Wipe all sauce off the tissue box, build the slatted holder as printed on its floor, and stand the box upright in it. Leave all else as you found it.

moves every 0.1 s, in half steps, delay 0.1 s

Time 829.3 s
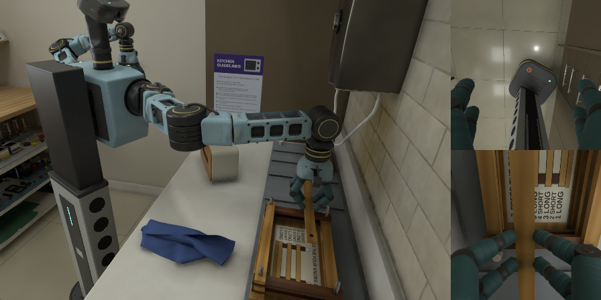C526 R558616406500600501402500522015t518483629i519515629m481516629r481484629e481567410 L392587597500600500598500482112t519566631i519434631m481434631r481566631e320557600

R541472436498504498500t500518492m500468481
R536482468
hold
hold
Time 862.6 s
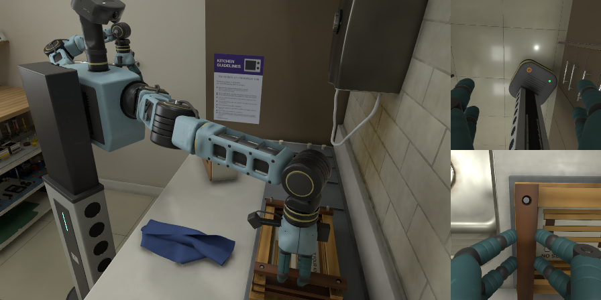C526 R535619354501600500520500598016t518484631i519517631m481516630r481484630e474562401 L390587590500600500598500483112t519566631i519434631m481434631r481566631e318557593

hold
R497500503t500513495i500478489m500480491r500519492
R496510501500498500500
R496520499t500511496i500482492m500484493r500516494
R496520499t500504499i500493498m500494498r500506498
Rt500499500i500501500m500501500r500499500
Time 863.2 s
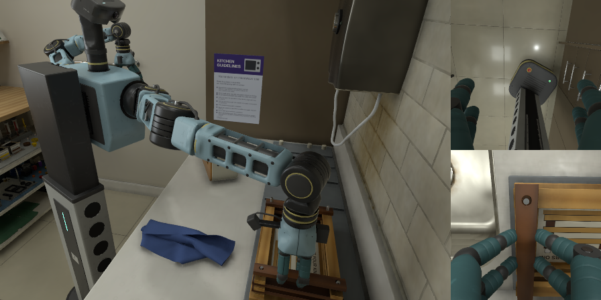C526 R535621354501600500519500598016t518484631i519517630m481516630r481483631e474563401 L390587590500600500598500483112t519566631i519434631m481434631r481566631e318557593

Rt500497500i500503500m500503500r500497500
Rt500496500i500503500m500504500r500497500
hold
Rt500498500
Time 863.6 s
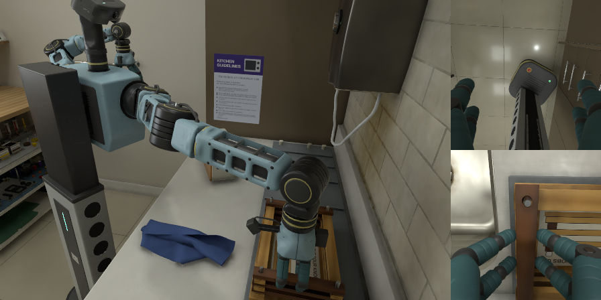C526 R535623354501600500519500598022t518481631i519520631m481519631r481480631e473563400 L390587590500600500598500483112t519566631i519434631m481434631r481566631e318557593

Rt500498500i500501500r500499500
R498496500i500501500m500501500r500499500
R498474502i500501500r500499500
R500452508
R503444534502494498500
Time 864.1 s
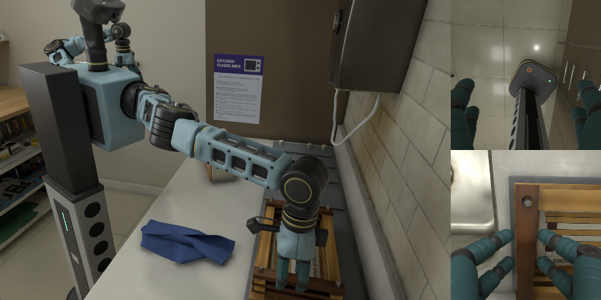C526 R535622354501600500519500598027t518478631i519521631m481521631r481479631e473563401 L390587590500600500598500483112t519566631i519434631m481434631r481566631e318557593

R506454566502488498500
R511470600501480496500
R514484624501476496500e447476489
R518494639503474495500e455486491
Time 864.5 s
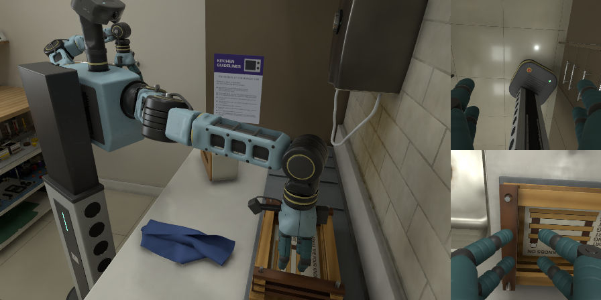C526 R536614362502600500514500599027t518478631i519522631m481521631r481478631e468558400 L390587590500600500598500483112t519566631i519434631m481434631r481566631e318557593

R519498645505472495500i500501500m500501500r500499500
R519498647505472495500
R519498647505472495500
R519500647505472495500e502496502
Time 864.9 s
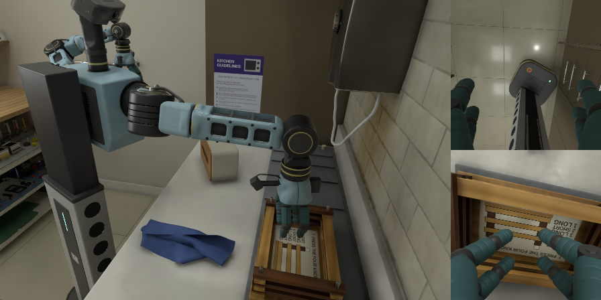C526 R540614385505600501499499600028t518478631i519522631m481522631r481478631e462555399 L390587590500600500598500483112t519566631i519434631m481434631r481566631e318557593

R519500647505472495500e513504501
R521500647505472495500
R521500647505472495500
R521500647505472495500
